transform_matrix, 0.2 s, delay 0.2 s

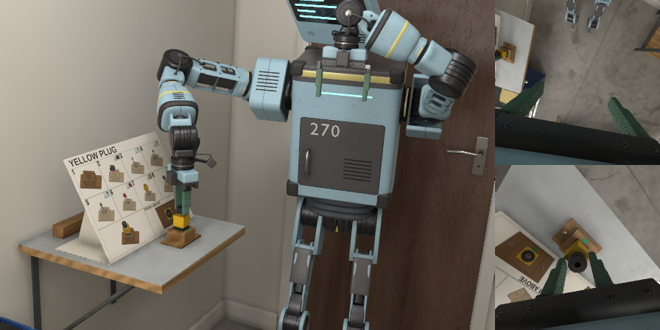R 423 -393 101, 0 0 -100, 66 75 0, 38. L 365 27 463, 0 0 -100, 0 100 0, 110. Base. Camera 1971 245 714, -92 -27 -27, -29 96 5
right matrix: -0.747 0.665 -0.004 0.423 0.665 0.747 0.000 -0.393 0.003 -0.002 -1.000 0.101; gripper: 0.038
left matrix: -1.000 -0.001 0.005 0.365 -0.001 1.000 -0.003 0.027 -0.005 -0.003 -1.000 0.463; gripper: 0.110
base: 0.000 0.000 0.000

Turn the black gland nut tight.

right matrix: -0.719 0.695 -0.004 0.423 0.695 0.719 0.000 -0.393 0.003 -0.003 -1.000 0.101; gripper: 0.021
